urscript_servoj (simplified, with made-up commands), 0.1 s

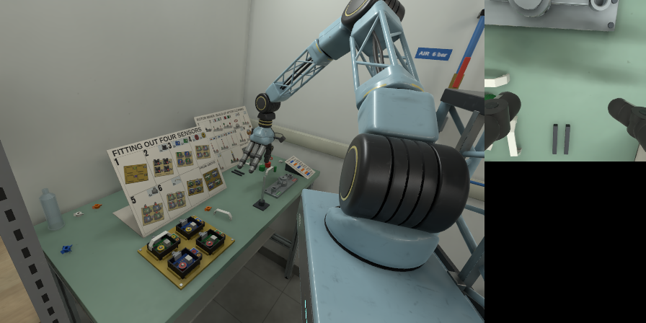R joints 95 53 37 97 -41 46 -103, 303 -649 106, 0 3 -100, 44 90 2, 88, tips 0 -57 176, 30 124 158, 0 54 178, -30 123 159. Torso joints 634. Base. Camera 250 362 584, 12 -89 -43, -98 -17 8
servoj([1.6596, 0.9218, 0.6382, 1.6959, -0.7123, 0.7996, -1.7940])
rq_move(108)
set_thumb([0.000, -0.057, 0.176])
set_index([0.030, 0.124, 0.158])
set_middle([0.000, 0.054, 0.178])
set_ring([-0.030, 0.123, 0.159])
set_torso([0.634])
set_base([0.000, 0.000, 0.0000])

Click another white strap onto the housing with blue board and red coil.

servoj([1.6871, 0.9716, 0.6373, 1.5798, -0.7050, 0.8513, -1.8824])
set_thumb([0.000, -0.056, 0.176])
set_index([0.030, 0.125, 0.157])
set_ring([-0.030, 0.125, 0.157])
set_base([0.000, 0.000, 0.0001])
